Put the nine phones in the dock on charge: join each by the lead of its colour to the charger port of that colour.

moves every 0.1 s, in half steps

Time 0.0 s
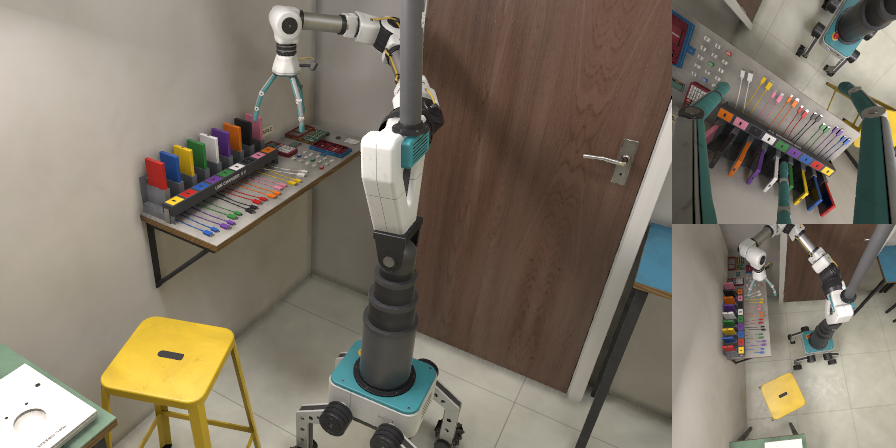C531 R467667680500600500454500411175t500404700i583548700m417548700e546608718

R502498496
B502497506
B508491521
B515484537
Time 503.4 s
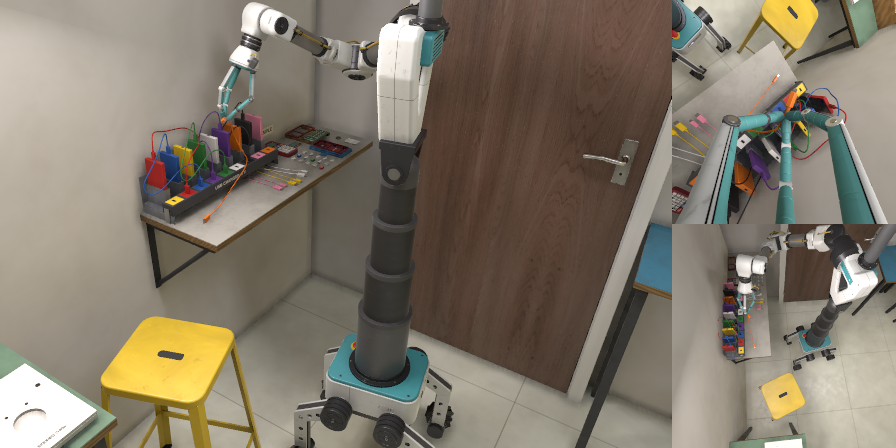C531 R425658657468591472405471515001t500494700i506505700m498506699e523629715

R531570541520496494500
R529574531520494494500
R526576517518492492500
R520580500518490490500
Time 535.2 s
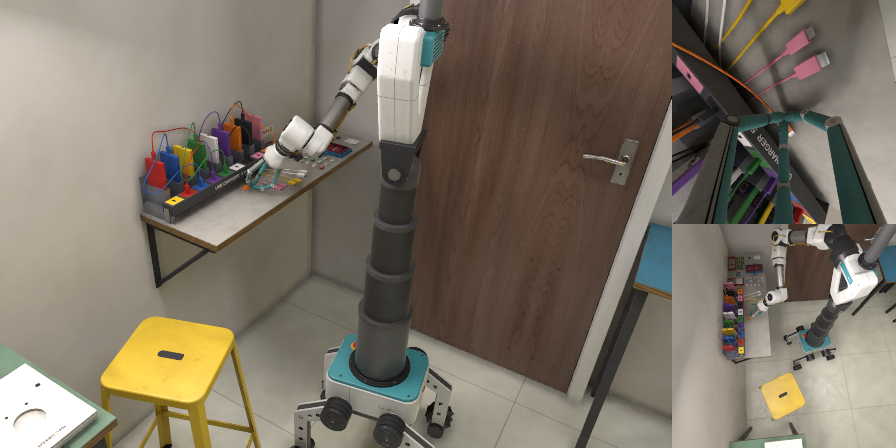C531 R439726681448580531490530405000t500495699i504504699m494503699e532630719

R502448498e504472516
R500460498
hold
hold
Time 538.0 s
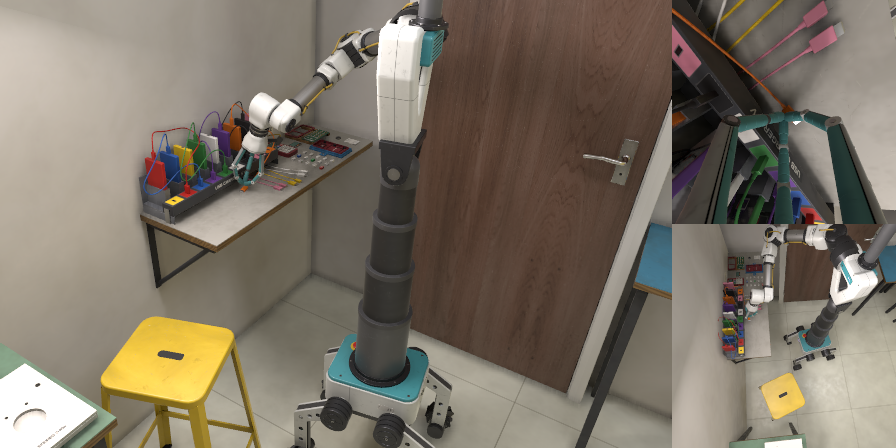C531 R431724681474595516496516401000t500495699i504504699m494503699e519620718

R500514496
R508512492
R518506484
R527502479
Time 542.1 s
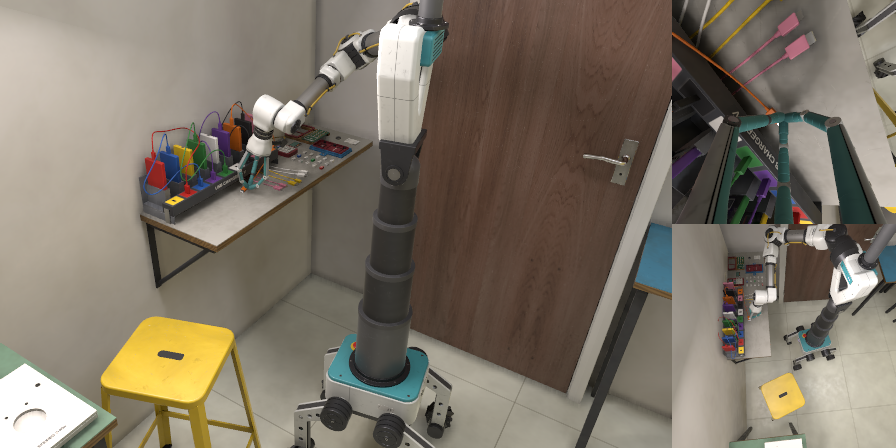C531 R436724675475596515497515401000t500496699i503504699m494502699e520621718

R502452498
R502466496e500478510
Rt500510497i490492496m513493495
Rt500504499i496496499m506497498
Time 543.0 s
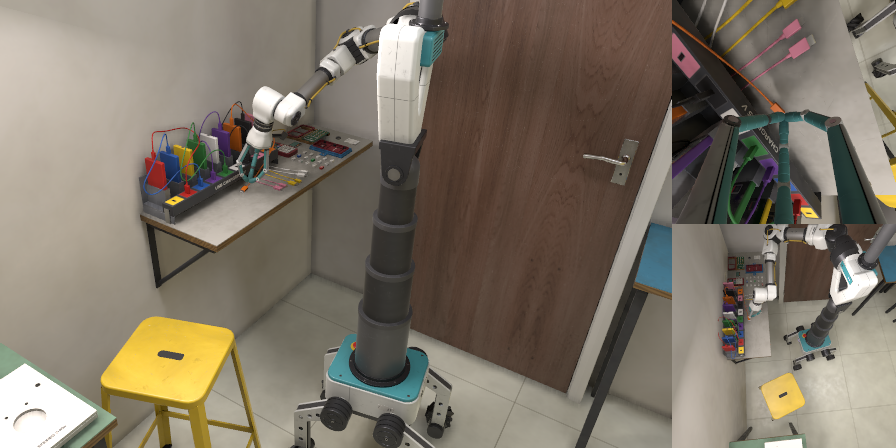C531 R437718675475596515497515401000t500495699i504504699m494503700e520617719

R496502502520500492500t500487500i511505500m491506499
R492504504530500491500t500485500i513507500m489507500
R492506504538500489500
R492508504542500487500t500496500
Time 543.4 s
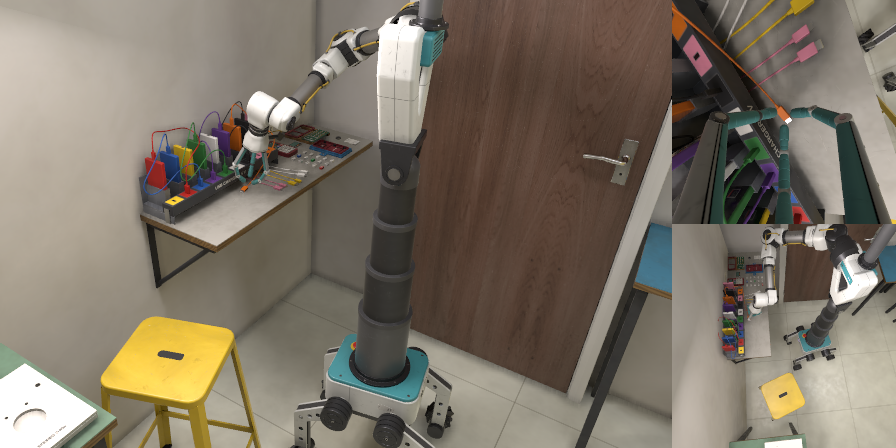C531 R436718677480594529498529404026t500480699i516510699m484510699e512619715

R492508506544500485500i501500500
R490508508546500485500t500501500
R490508508544500485500
R492510506544500485500
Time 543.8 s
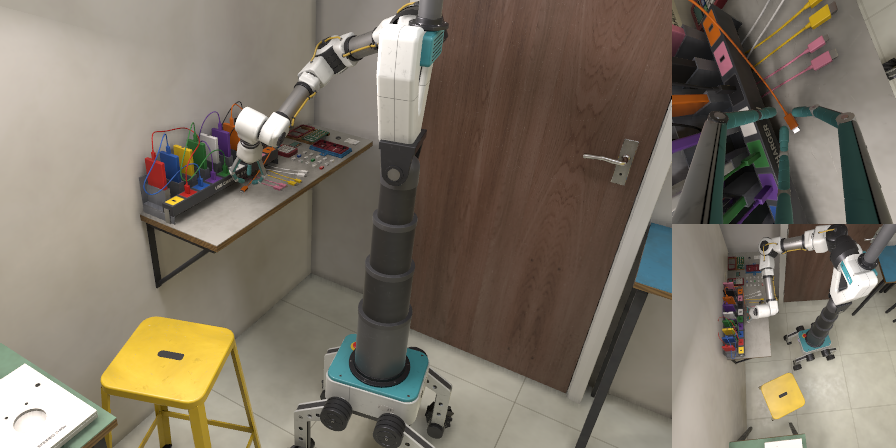C531 R435720680488584552502553415028t500480699i517510699m483510700e500622704

R492512506538500487500
R492514506532500491500
R492516506522500493500
R492522506512500496500
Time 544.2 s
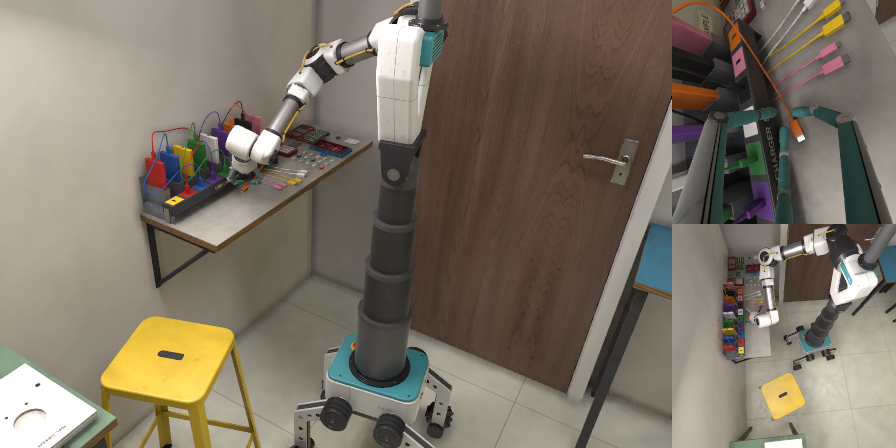C531 R433722683494573568506568427028t500480699i517510699m483510700e493626693

R492524506
R492524504
R496520502
Re496500494
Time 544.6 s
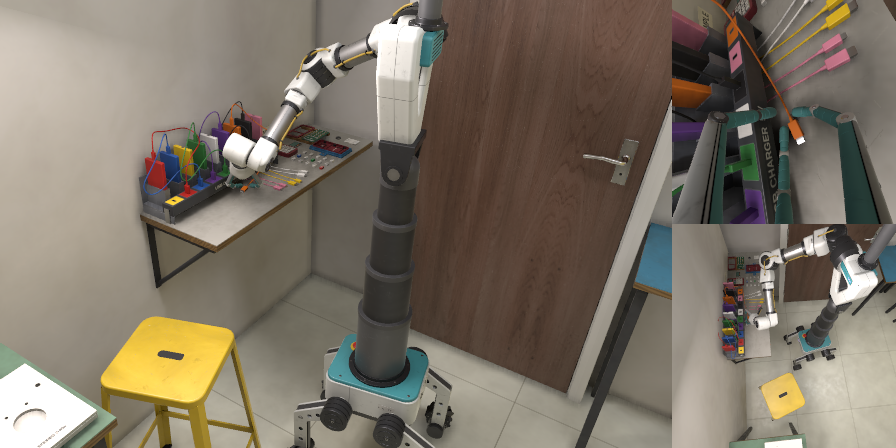C531 R432726684494572569506570428028t500480699i517510699m483510700e492629690

hold
hold
hold
R514498490
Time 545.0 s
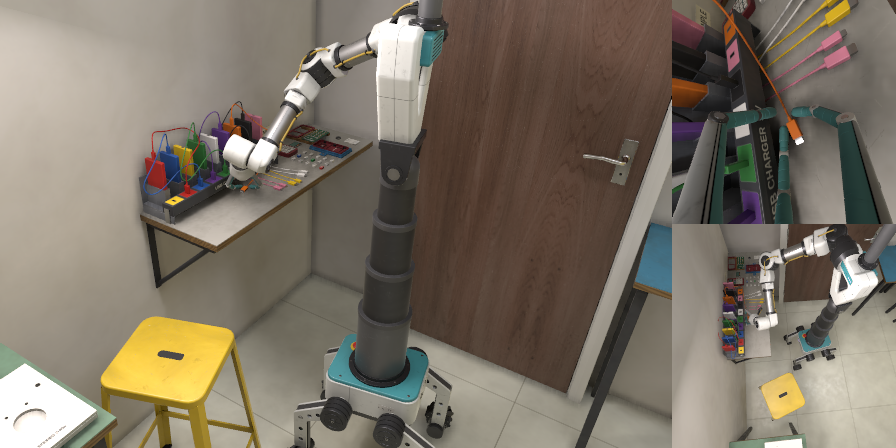C531 R432727684494572569506569428027t500480699i517510699m483510699e492628690

R526498483
R537498477
R539496475
R537492477
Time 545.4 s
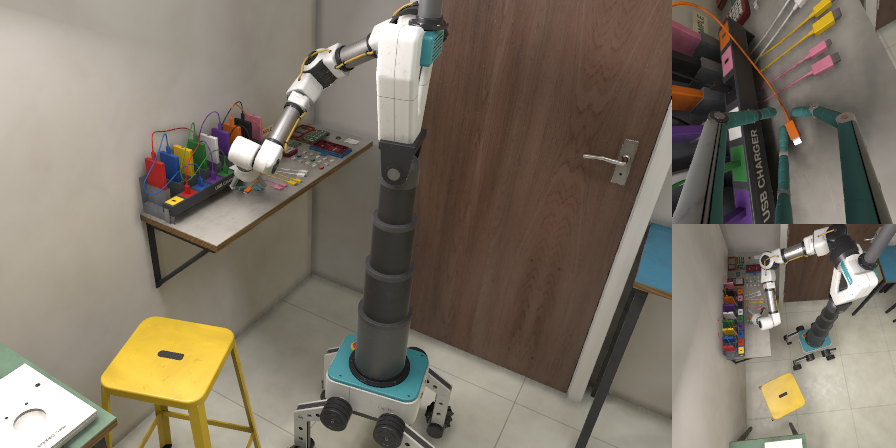C531 R437727681494572569506569428027t500480699i517510699m483510699e493629691

R530486481500502500500t500502500i499499500m502499500
R518470488496508504500t500504500i497498500m504498500
R506458496488516508500t500504500
R498454502476530517500t500504500i497498500m504498500
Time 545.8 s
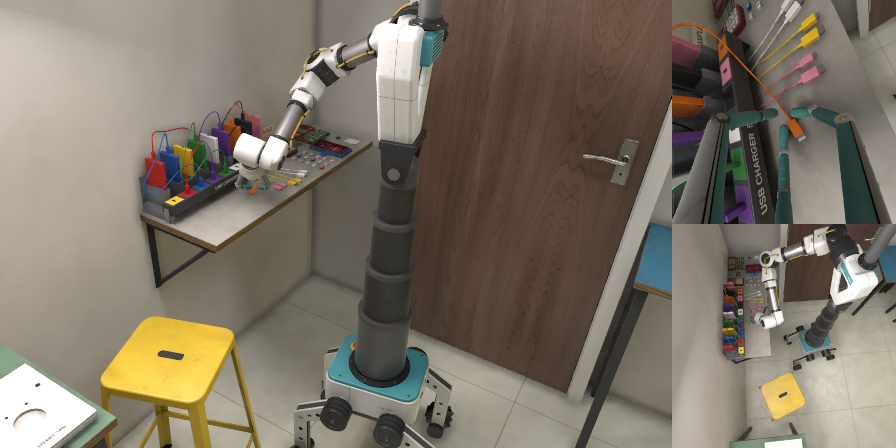C531 R440723679495574567502568426021t500484699i515509699m486508699e495628694

R498460506465542525500t500501500i499499500
R500466506459550529500t500505498i493496498m507496497
R502470506459552529500t500499500i500501500m500499500e551484559
R500474504465544525500t500504499i496498498m505497498
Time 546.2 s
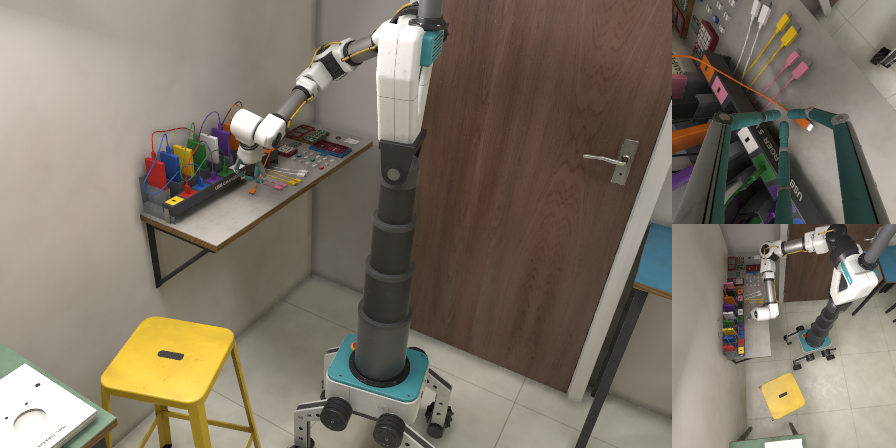C531 R440718679498586551473549417011t500488698i510506698m491505698e502626703

R500480502474534519500t500499502i502501502m497502502
R500486500484520512500t500502500i497498500m503499500
Rt500498501i502501502m497502502
hold
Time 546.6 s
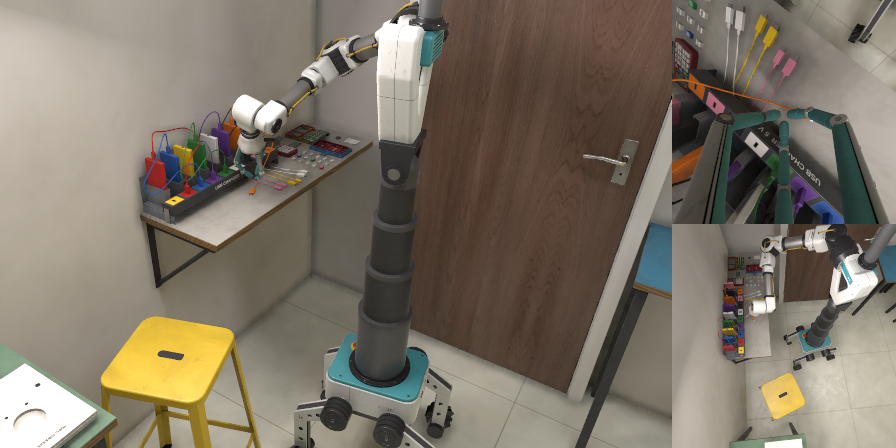C531 R440716679498591541456536417011t500488699i510506699m491505699e507624708

hold
hold
R500498500496512502500t500501500i499499500
R500500502492526504500
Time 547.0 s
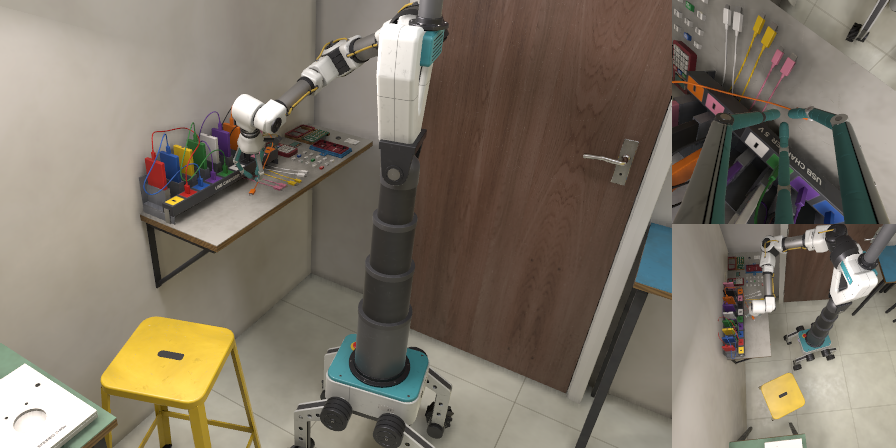C531 R440716679498592539453534419014t500487699i512507700m489507700e507625708

R498500504488544508500
R500502506484558512500
R498500510482568514500
R498500512480576514500
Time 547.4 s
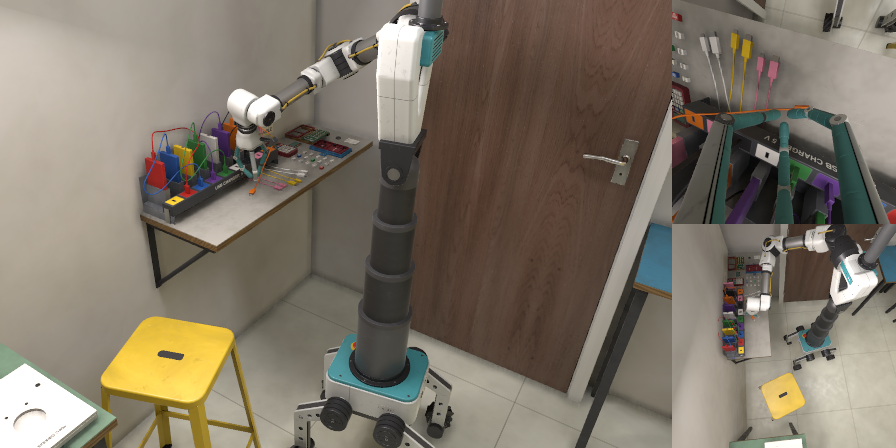C531 R440717680504595530426523436013t500487699i511506700m489507700e510627709

R500500512478578515500
R498500510478578515500e534508517
R500502510478578515500e538508519
R500500510478578515500e540508519
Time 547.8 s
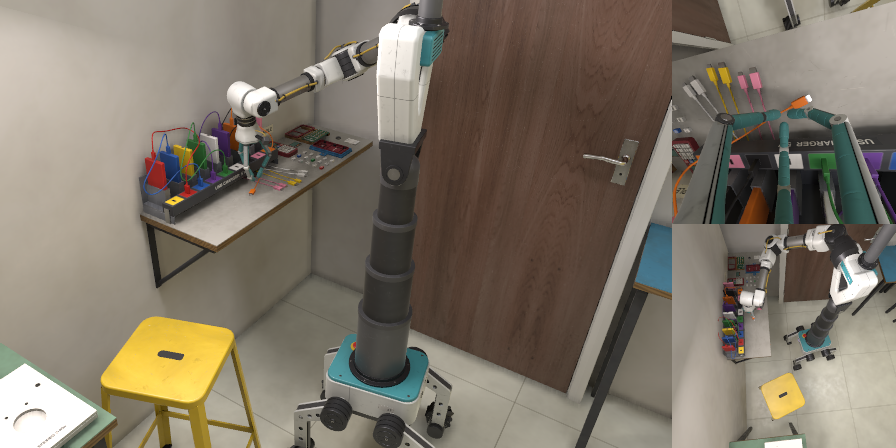C531 R440718681506599515404510474013t500487699i511506700m489507700e515628711

R502502510480576514500e542510519
R502500510482570514500
R502500508484556512500
R500500504488542510500
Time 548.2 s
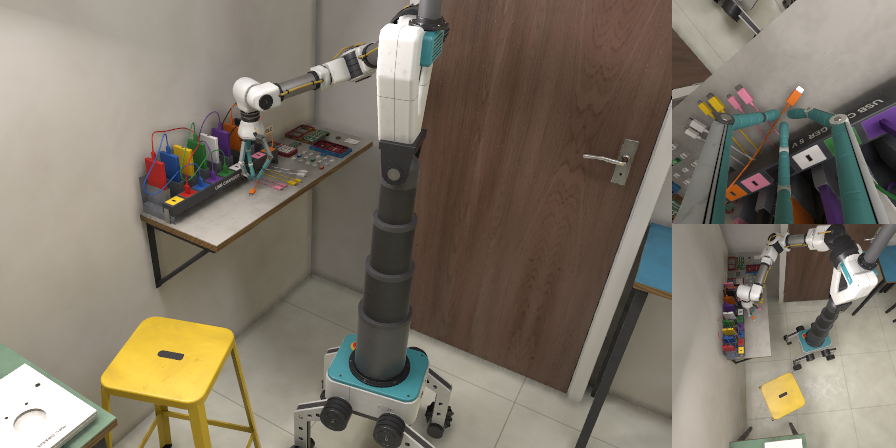C531 R440718682502600503401501512013t500487699i511506700m489507700e521630714

R500498502492526506500
hold
R502498498
hold
hold
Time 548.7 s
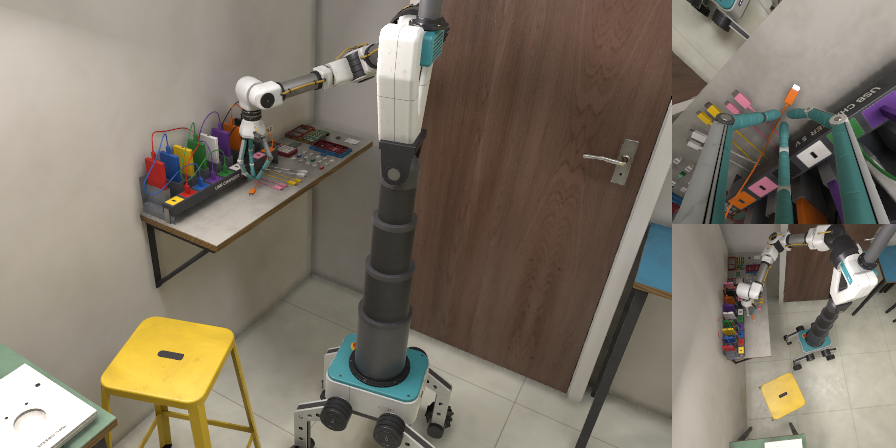C531 R439719682500600500402500520013t500487699i511506700m489507700e524631714

hold
R500516498500492500500
R498534498500486500500
R496544498500484500500
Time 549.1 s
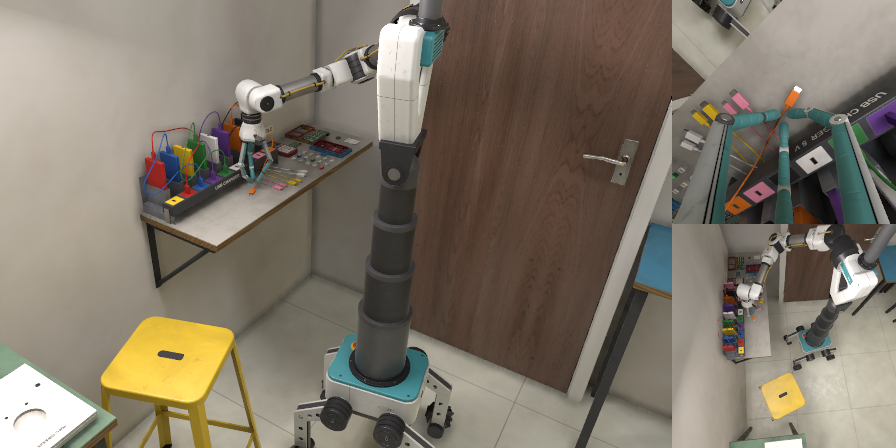C531 R439722682500600500401500516013t500487699i511506700m489507700e524632714

R496540500502488500500
R498534498
R500528498
R502518496500498500500
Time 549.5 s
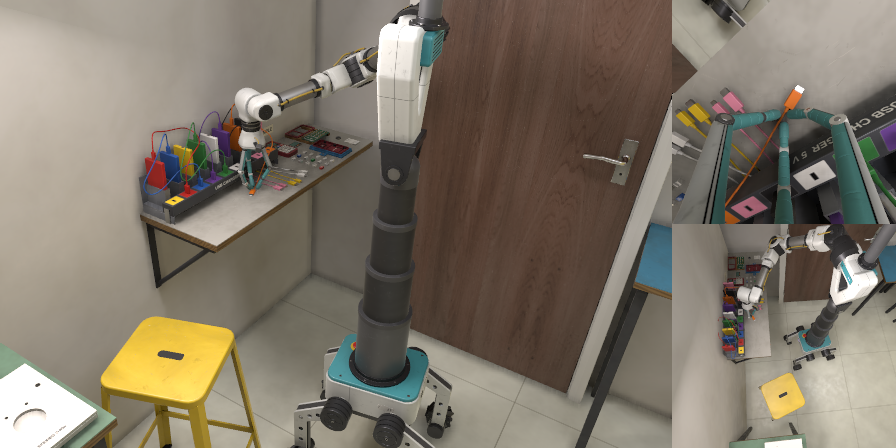C531 R439728682500600500401500512012t500487699i510506699m489506700e523634712

R502510498
Ri501501500
Rt500503500i498499500m503499500
Rt500505500i496498500m504498500
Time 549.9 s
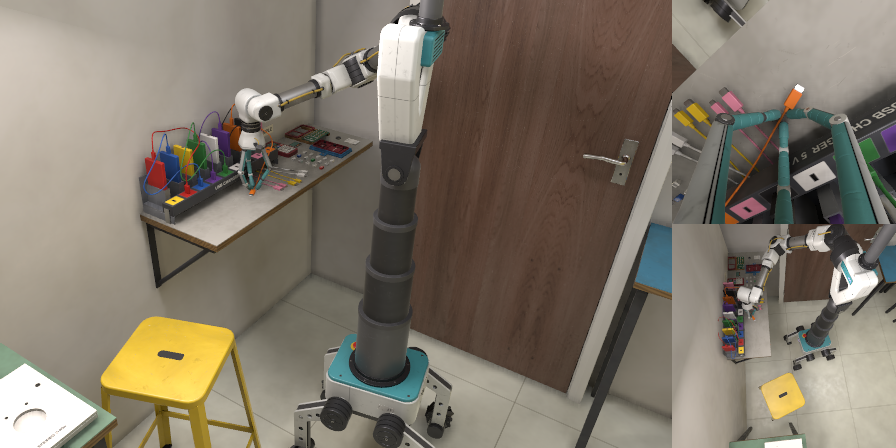C531 R439728682500600500401500511012t500488699i510505699m489506699e522634712

hold
Rt500505500i496498500m504498500
Rt500505500i496498500m504498500
Rt500505500i496498500
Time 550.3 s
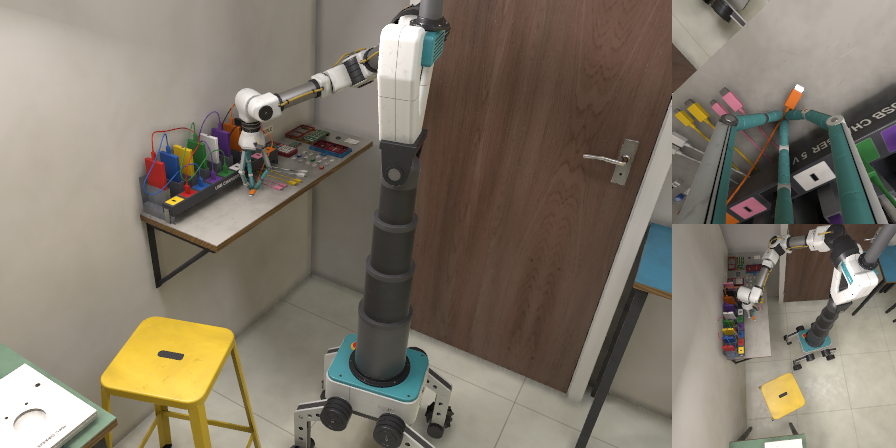C531 R439728682500600500401500511006t500491700i507504700m492505700e522634712

Rt500506500i495497500m505497500
Rt500507499
R502508498t500508499i494496499m506496499
Rt500504499i497498499m507496499
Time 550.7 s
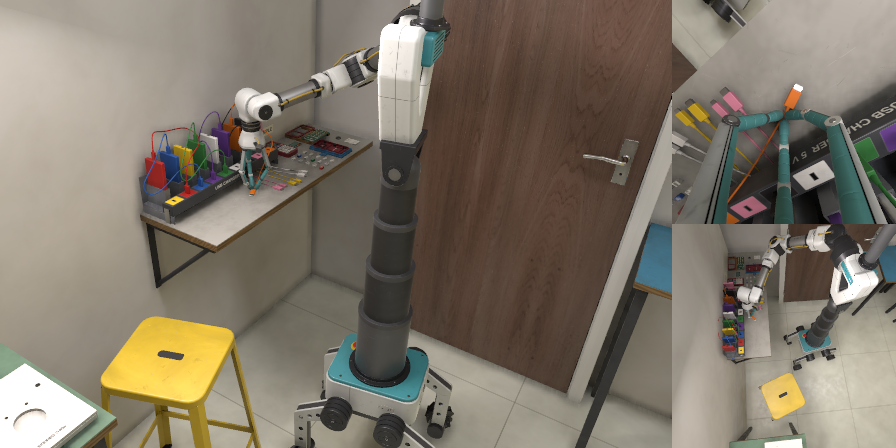C531 R439728682500600500401500511004t500492701i507504701m492505701e522634712

Rt500505498m504498498
Rt500509496i491495496m509495496
R504508496t500511496i489494495m511494495
R508498494
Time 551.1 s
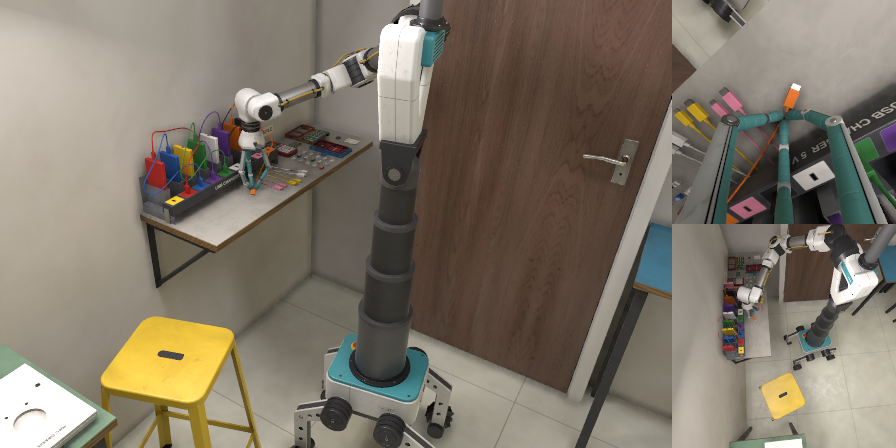C531 R438728682500600500401500511003t500492700i507504700m493504700e522634712

R514488492
R518478490i490493496
R516470490
R512476490
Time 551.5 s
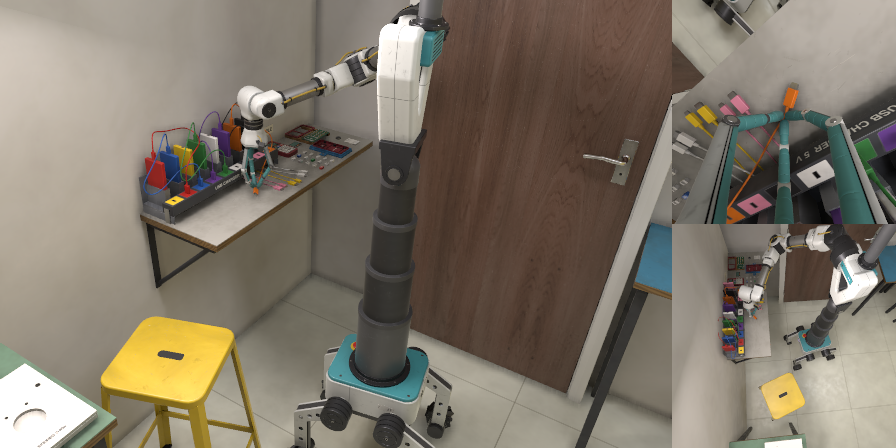C531 R441725681500600500401500511003t500493700i506505700m493505700e524634713

hold
hold
hold
hold
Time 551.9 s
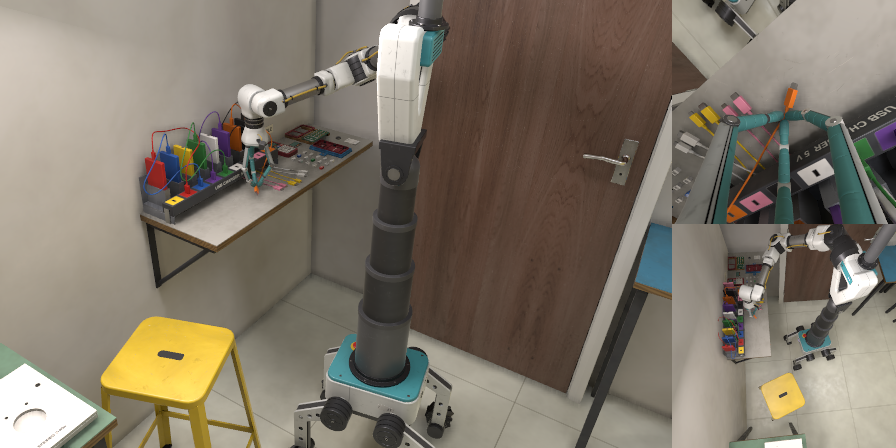C531 R441724681500600500401500511003t500493700i506505700m493505700e525633713

hold
R514496492502488502500
R528494485506472502500
R549492475510452504500
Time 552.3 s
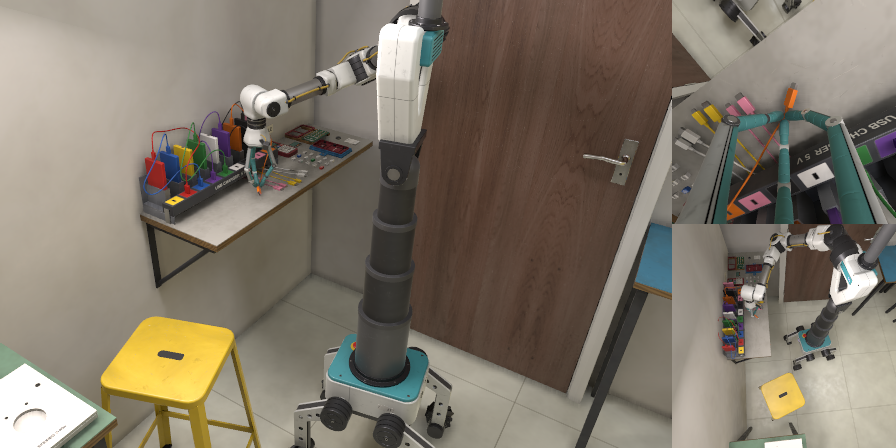C531 R444724680499600502400499502003t500493700i506505700m493505700e526633714

R563490467514438504500e533484525
R573490464516426506500
R579490460516420506500
R583490460516416506500
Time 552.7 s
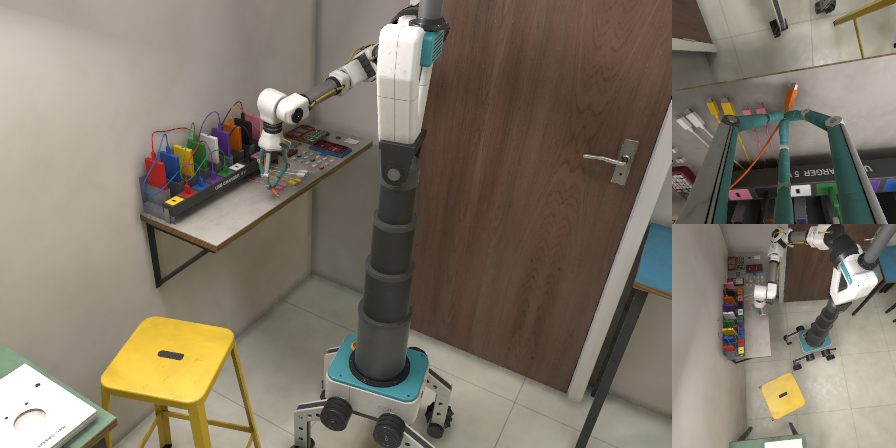C531 R455722674493599509408498460003t500493700i506505700m493504700e532631718

R585492460518416506500
R585502460524420511500
R585518460530426519500
R581540462535438533500
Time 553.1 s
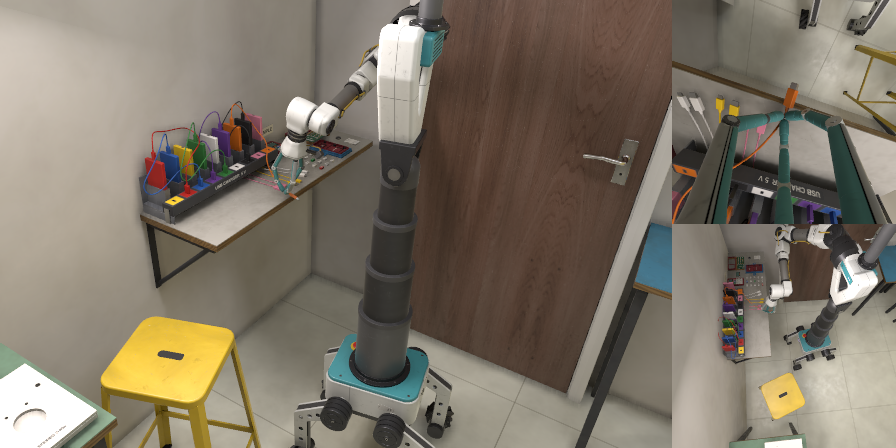C531 R468724669479596518436501423003t500493700i506505700m493504700e541630721

R573560464539452545500m510494496
R555568471541466555500e561564465
R533566477541478559500e545568457
R514554484535486553500
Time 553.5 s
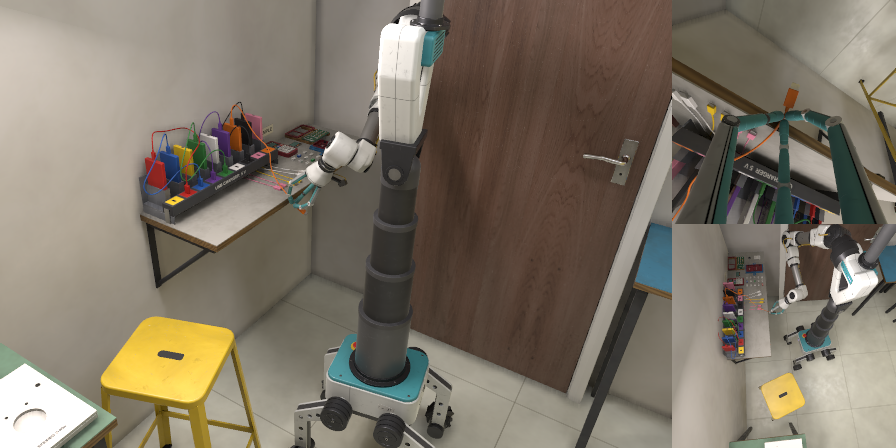C531 R475734666449579533451504413003t500493700i506505700m493504700e551641716

R504540490525492543500t500509497
R498522496515496528500t500505498i494496497m506496497
R498510498t500495499i503501499m497501499
Rt500489499i510505499m491505499
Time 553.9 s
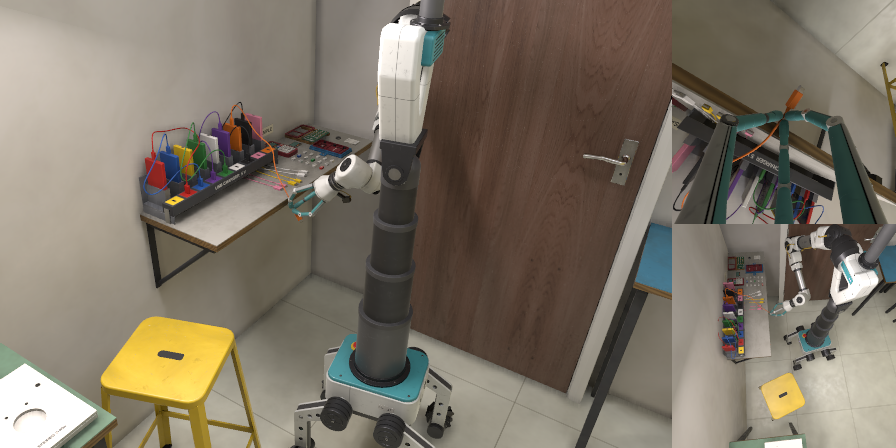C531 R474738666436567538453505412006t500490700i507505699m492505699e553648710

Rt500488500i511505500m490506500
Rt500492500
Rm497502500
hold
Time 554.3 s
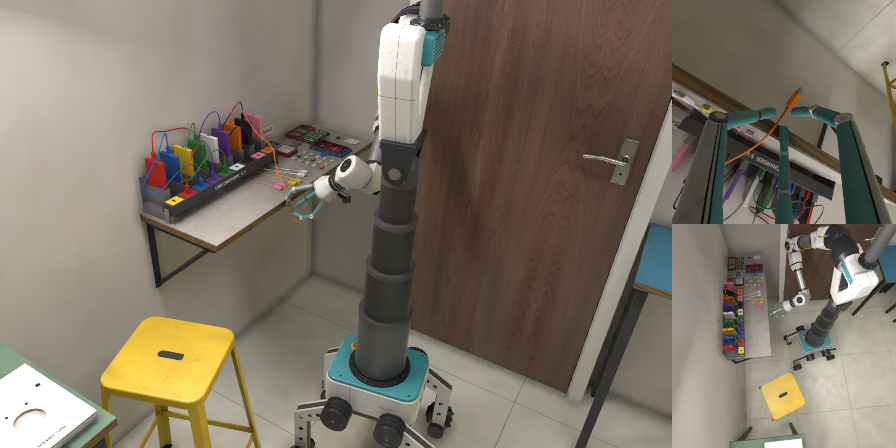C531 R474738666436567538453504412027t500480699i517510700m483510699e553648710

hold
hold
hold
hold
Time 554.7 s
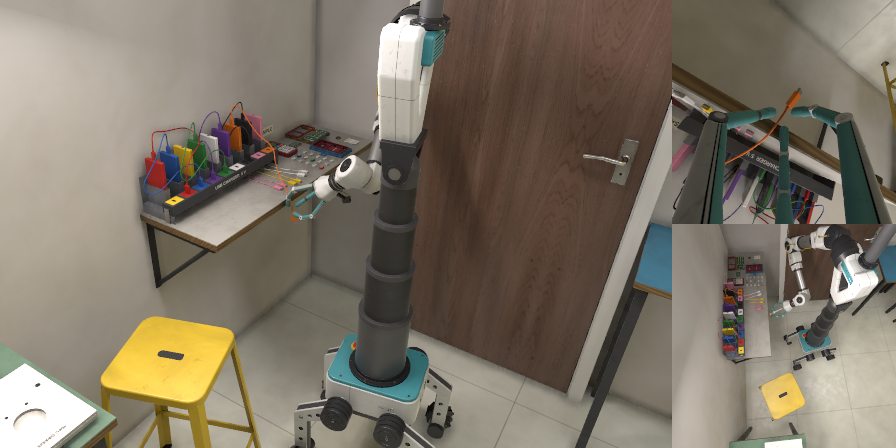C531 R474738666436567538453504412027t500480699i517510700m483510699e553648710

hold
R502500500494490498500t500501500
R502502504486478496500
R502506512476464493500
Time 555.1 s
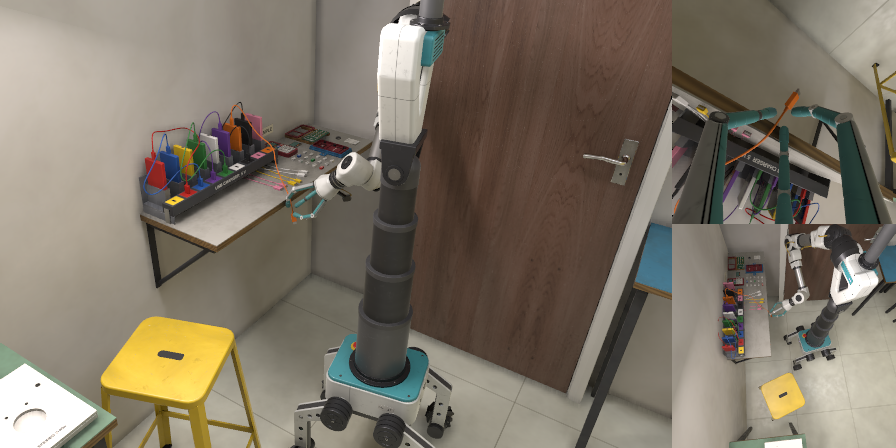C531 R474738666435569530459501409027t500481699i517510700m483510699e554645713

R502508514466452493500
R502510514462448491500
R504510514462448491500
R504512510470456491500
